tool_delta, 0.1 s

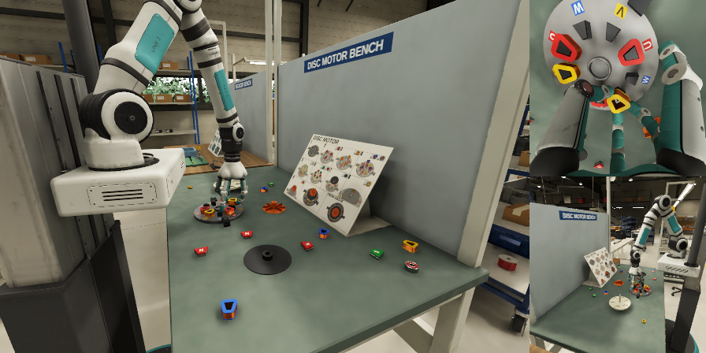R -125 337 837, -3 100 -5, 100 3 4, 31, tips 0 -23 146, 89 -29 145, 13 20 146, -13 19 146, -88 -29 145. Base. Camera 389, 0 28 96, 100 1 0

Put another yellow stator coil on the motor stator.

R501500501500499500485t500511494i500500500m494490495r507490495l500500500 B500500500
